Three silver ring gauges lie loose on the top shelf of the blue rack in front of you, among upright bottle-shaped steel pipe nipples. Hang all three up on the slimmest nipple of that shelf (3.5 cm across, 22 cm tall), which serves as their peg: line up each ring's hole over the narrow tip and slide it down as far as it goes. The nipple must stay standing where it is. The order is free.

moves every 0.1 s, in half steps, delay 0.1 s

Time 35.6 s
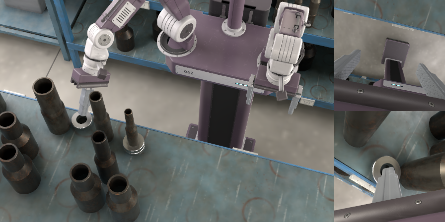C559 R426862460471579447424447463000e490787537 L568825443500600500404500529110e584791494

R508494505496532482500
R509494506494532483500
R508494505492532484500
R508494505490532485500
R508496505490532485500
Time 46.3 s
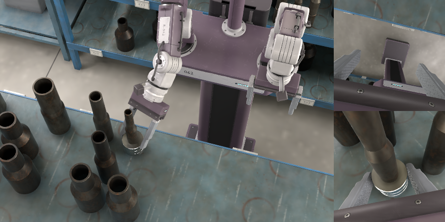C559 R467860434458569441418500558066e501787532 L569825443500600500404500529110e584791494

hold
hold
hold
R501498502500500500519
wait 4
R506496513
R515492524
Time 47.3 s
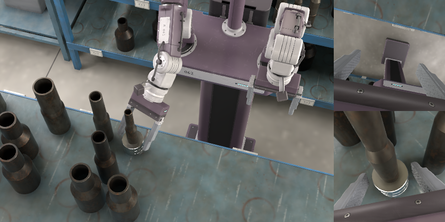C559 R467860433458569441418500558085e501787532 L569825443500600500404500529110e584791494

R523484537502498499500
R531478549505498497500
R535474560510494494500
R538474568517486489500
R538478568522482486500
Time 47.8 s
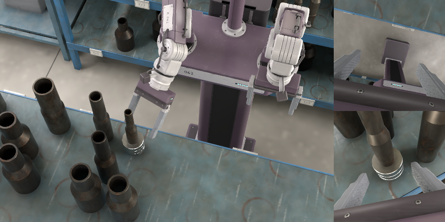C559 R473856443461572443417500556085e503785543 L569825443500600500404500529110e584791494

R535484560524482485500
R528490549523484488500
R523492537520486490500
R516494525512490493500
R507498512507496496500
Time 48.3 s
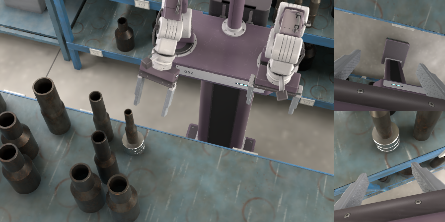C559 R481851458477585452410500543085e503785553 L569825443500600500404500529110e584791494

hold
hold
hold
hold
hold
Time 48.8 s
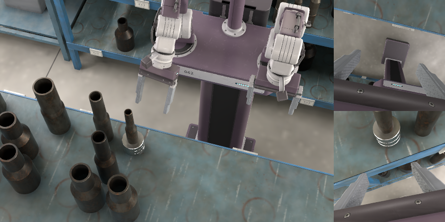C559 R482851459479587454409500541085e504785553 L569825443500600500404500529110e584791494

hold
hold
hold
hold
hold
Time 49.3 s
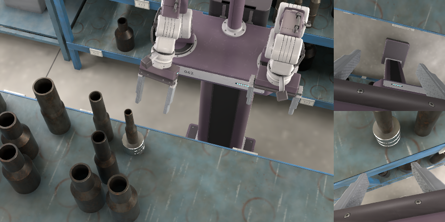C559 R482851459479587455409500541085e503785553 L569825443500600500404500529110e584791494

done
